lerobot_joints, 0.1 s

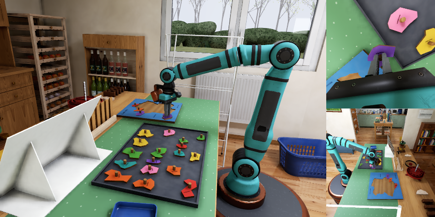R joints 8 -11 121 0 70 19, 520 -65 83, 0 1 -100, 45 89 1, 10. Camera 349 1089 527, 16 -93 -33, -98 -18 4
{"j1.pos": 8.3, "j2.pos": -11.0, "j3.pos": 120.9, "j4.pos": 0.4, "j5.pos": 70.0, "j6.pos": 18.6, "grip.pos": 9}

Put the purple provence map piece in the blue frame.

{"j1.pos": 15.7, "j2.pos": -8.9, "j3.pos": 119.1, "j4.pos": -0.2, "j5.pos": 69.9, "j6.pos": 6.9, "grip.pos": 0}
